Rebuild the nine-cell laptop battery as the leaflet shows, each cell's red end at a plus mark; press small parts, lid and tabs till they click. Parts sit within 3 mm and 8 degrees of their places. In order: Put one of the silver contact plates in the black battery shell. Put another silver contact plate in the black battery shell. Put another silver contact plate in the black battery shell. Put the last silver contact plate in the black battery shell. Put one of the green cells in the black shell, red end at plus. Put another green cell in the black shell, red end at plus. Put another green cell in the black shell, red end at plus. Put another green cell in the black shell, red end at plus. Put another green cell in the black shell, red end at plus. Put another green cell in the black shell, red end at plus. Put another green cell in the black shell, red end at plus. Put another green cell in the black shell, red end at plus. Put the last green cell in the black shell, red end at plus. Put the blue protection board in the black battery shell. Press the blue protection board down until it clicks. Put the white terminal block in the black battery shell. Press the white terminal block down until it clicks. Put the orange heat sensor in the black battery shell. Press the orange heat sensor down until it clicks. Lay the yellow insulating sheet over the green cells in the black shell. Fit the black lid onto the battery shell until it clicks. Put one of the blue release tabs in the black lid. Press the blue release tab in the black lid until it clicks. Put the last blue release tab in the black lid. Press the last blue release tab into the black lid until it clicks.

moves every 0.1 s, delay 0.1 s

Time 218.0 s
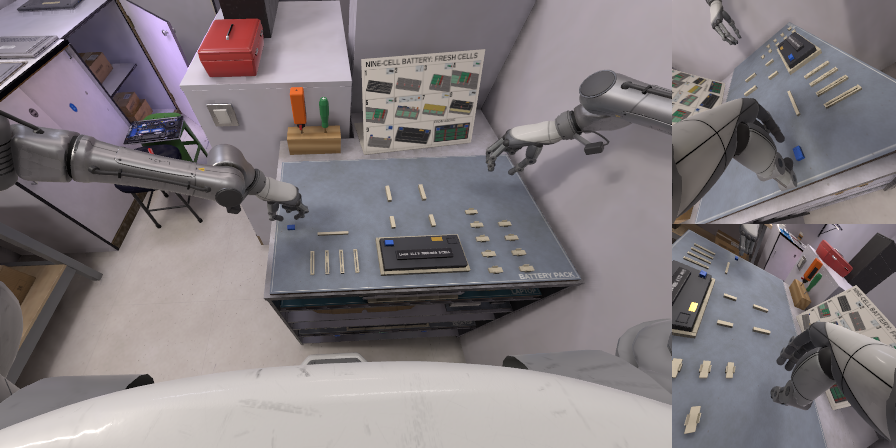C557 R617627380500600500411500545035t514525634i526576636m507576635r489543571e644548288 L467651353497600500401497484015t516472622i517427623m507453580r489456571e381552311

L500500499
hold
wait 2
L501506493
L502513489500501500500
L501515492
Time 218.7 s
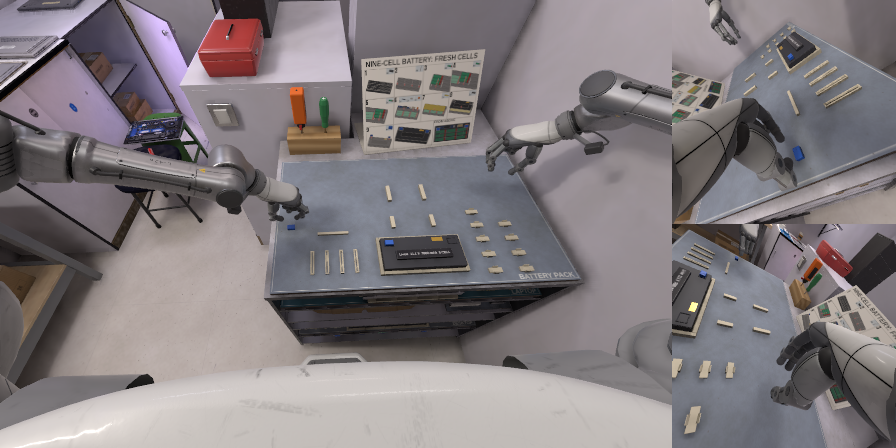C557 R617627380500600500411500545035t514525634i526576636m507576635r489543571e644548288 L467652352497600500401497484015t516472622i517427623m507453580r489456571e381553311

L500513496
L500509498
L499506498
hold
hold
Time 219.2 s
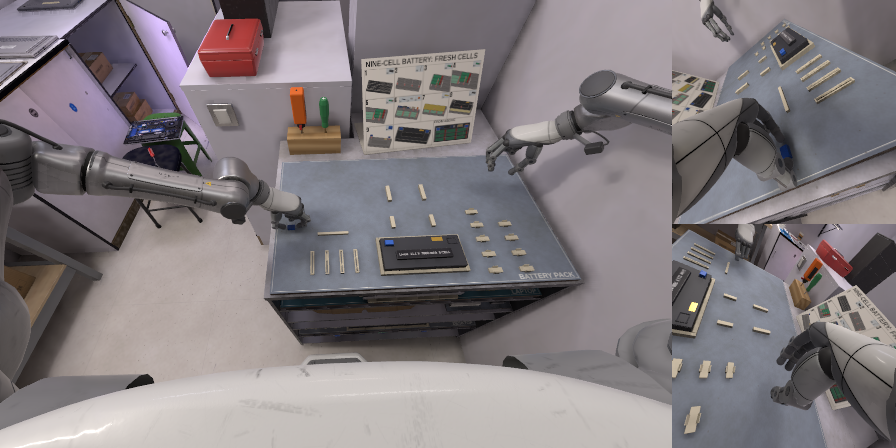C557 R617627380500600500411500545035t514525634i526576636m507576635r489543571e644548288 L468659350497600500401497485015t516472622i517427623m507453580r489456571e381558311

hold
L500500499t500496500i500503500
Lt501495500i501505500
Lt501495500
Lt501495500i501505500
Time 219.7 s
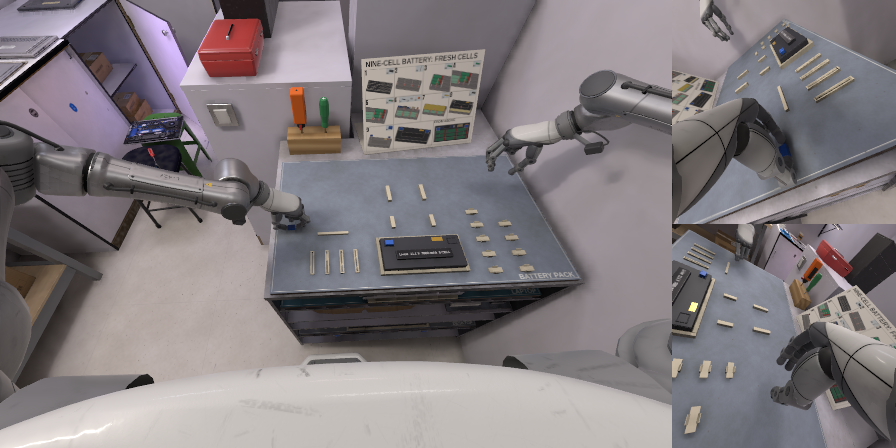C557 R617627380500600500411500545035t514525634i526576636m507576635r489543571e644548288 L468659350497600500401497485010t517468622i518430624m507453580r489456571e382558311

Lt501495500i500505500
Lt500497499i500503499
Lt500492497i501507496m500500497r500500497
Lt501487495i502512494
L502492498t501487495i502512494m500500496r500500497
L508479497t501486496i502512495m500500497r500500497
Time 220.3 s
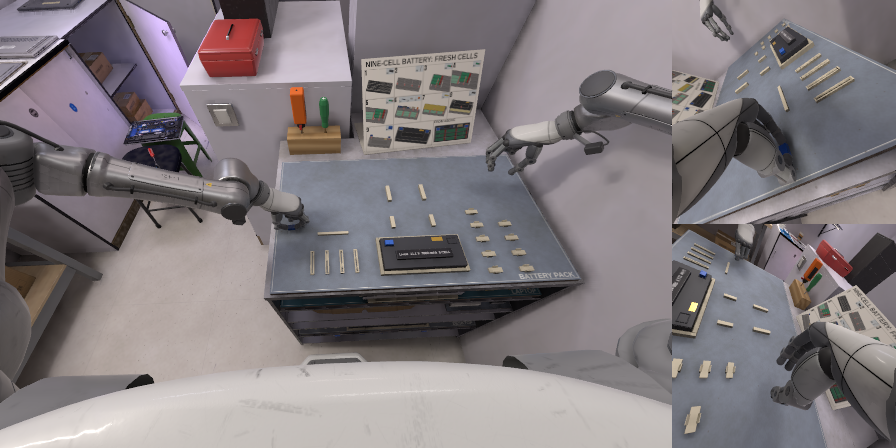C557 R617627380500600500411500545035t514525634i526576636m507576635r489543571e644548288 L468659350497600500401497485006t517466622i518433623m507453578r489456569e382558311

L522474496499501500500t501487496m500500497r500500497
L540477494t501487496m500500497r500500497
L553483492499501501500t501487495m500500497r500500497e531506521
L559489491t501487495m500500497r500499497e539513523
L560492491500501501500t501487495m500500497r500499497e542515522
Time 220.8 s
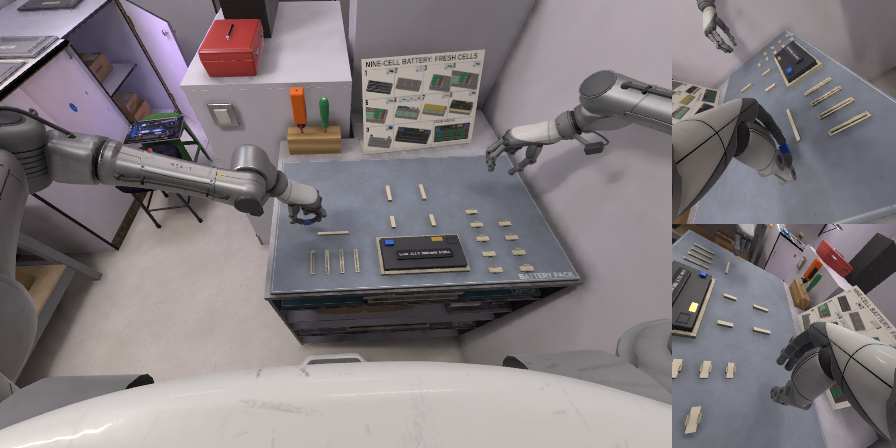C557 R617627380500600500411500545035t514525634i526576636m507576635r489543571e644548289 L484649348496600499401496486006t517465623i518433623m507453573r489456565e389557316

L560494491500501501500t501486495m500500497e546515521
L560495491500500501500t501486495m500499497r500499498e549514519
L560495491500500501500t501486495e553512517
L560496491500501501500t501487495r500499499e554510514
L560497491t501487495r499499499e556509511
